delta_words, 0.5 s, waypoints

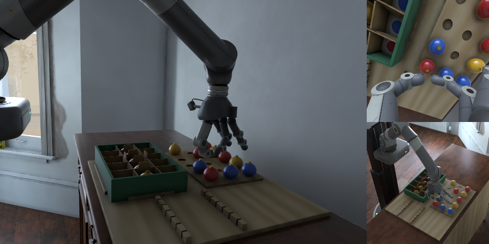R 99 227 765, 0 100 0, 69 0 73, 12, tips 0 -19 158, 30 124 157, 0 17 160, -30 125 157. Base. Camera 1277, 1 17 99, 100 -5 0

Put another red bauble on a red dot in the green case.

R left 1 down 35 tipaway 0t500500500i500500500m500499500r500500500 B500500500
